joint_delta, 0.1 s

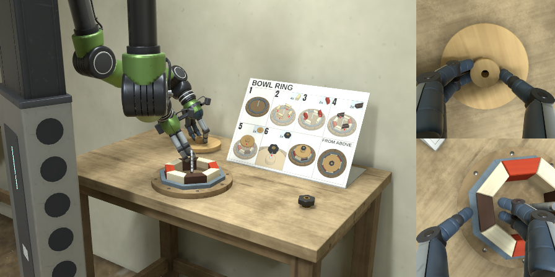R joints -59 -12 94 153 44 -3, 353 38 68, 39 -26 -88, -44 -89 7, 38, tips 0 -28 145, 12 26 147, -12 27 147. L joints 12 3 76 44 -77 62, 528 232 41, 29 0 -96, 0 -100 0, 36, tips 0 27 145, 12 -25 146, -12 -27 146. Torso joints 807. Base. Camera -436 -1231 600, 54 79 -31, 83 -56 0

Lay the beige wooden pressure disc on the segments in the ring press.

R521484544464477520523t500488500i500512500m500512500 L494477597491435540485t500490497i500507498m500508498 B500500500
